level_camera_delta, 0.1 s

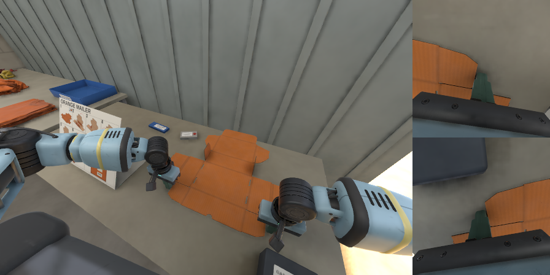R 211 522 155, 1 100 0, -93 1 38, 0. L -158 522 311, 0 100 0, -92 -1 39, 0. Base. Camera 535, 0 64 77, 100 0 0

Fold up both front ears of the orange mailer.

R494500503500500500500 L507501497500500500500 B500500500
